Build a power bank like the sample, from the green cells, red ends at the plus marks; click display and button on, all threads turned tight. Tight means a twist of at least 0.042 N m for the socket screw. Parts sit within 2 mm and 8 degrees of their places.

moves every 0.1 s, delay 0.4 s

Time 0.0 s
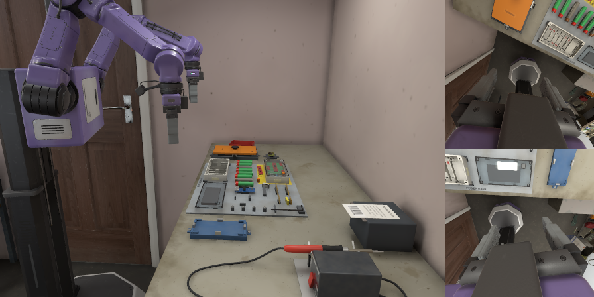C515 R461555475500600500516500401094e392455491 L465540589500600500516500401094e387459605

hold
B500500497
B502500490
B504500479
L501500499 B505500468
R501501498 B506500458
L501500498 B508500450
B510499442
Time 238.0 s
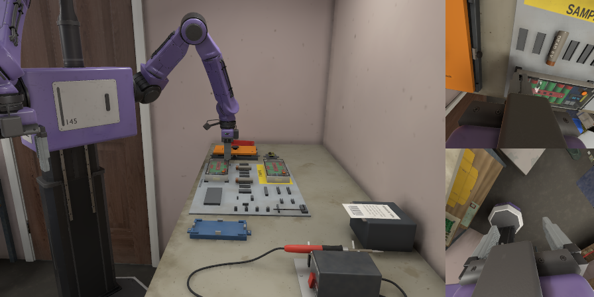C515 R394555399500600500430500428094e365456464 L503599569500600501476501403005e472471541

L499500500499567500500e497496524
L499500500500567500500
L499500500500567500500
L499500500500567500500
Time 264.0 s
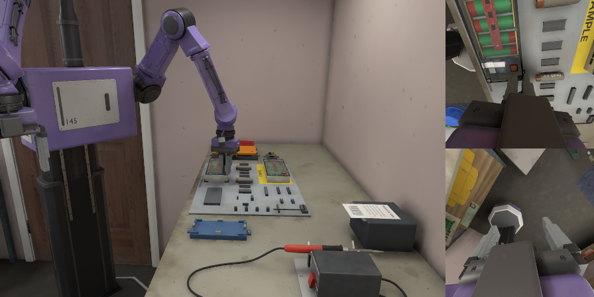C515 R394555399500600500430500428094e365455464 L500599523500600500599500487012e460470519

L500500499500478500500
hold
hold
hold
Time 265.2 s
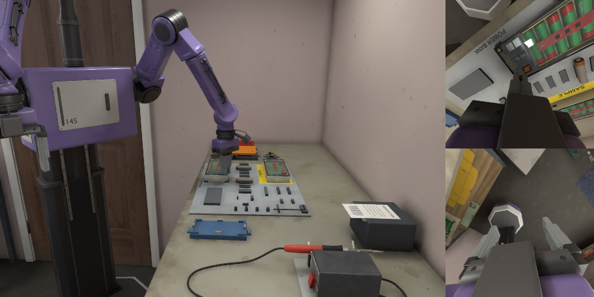C515 R394555399500600500430500428094e365455464 L500599523500600500571500571005e456473512

L499500500500566500500
L499500500500568501500
L499500500500568501500
L499500500500568501500
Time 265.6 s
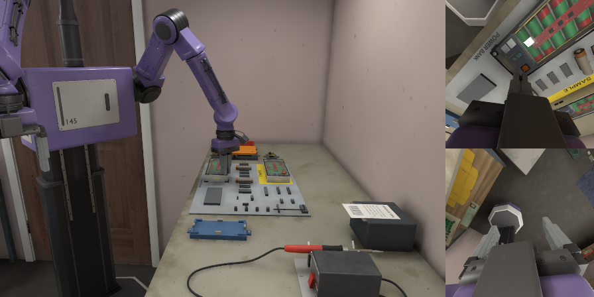C515 R394555399500600500430500428094e365455464 L500599523500600500590500543005e458472515

L499500500499568501500
L499500500499567501500
L499500500500567501500
L499500500500567501500
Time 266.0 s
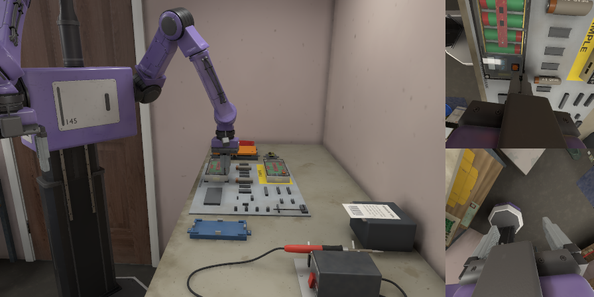C515 R394555399500600500430500428094e365455464 L500599523500600501593500462005e462469523

L499500500500567501500
L499500500500567501500
L500500500500567500500
L500500500499567500500
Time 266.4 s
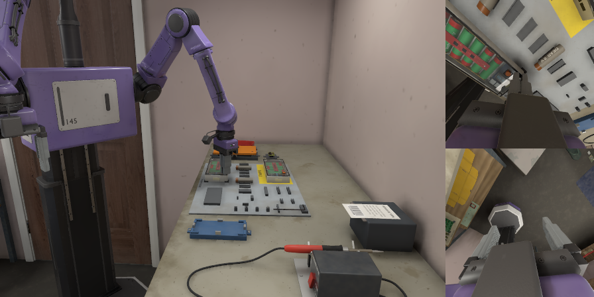C515 R394555399500600500430500428094e365455464 L500599523500600500534500406005e466468531

L500500500499567501500
L500500500500567501500
L500500500500567500500
L500500500500567500500
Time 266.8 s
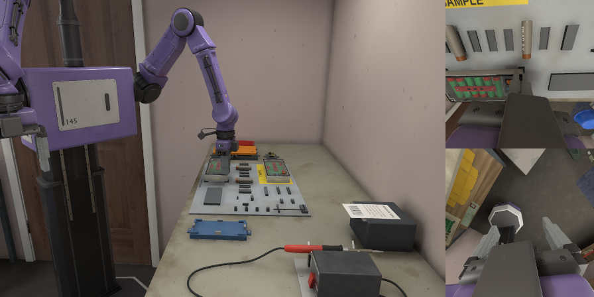C515 R394555399500600500430500428094e365455464 L500599523501600501454501411005e469468539

L499500500500567500500
L499500500500567500500
L500500500500567500500
L500500500500567501500
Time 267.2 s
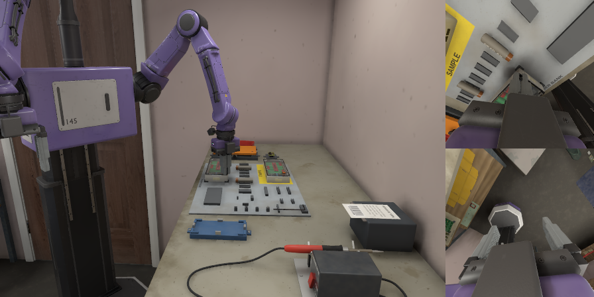C515 R394555399500600500430500428094e365455464 L500599523500600500403500475005e472469549

L500500500500567501500e511519542
L500500500499567501500
L500500500499567500500
L500500500499567500500
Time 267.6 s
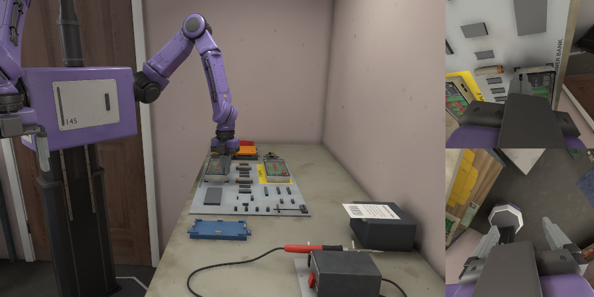C515 R394555399500600500430500428094e365455464 L500599523501600500416500555005e476473560

L499500500500567500500e506524532
L499500500500567500500
L500500500500567500500
L500500500499567501500e503525525
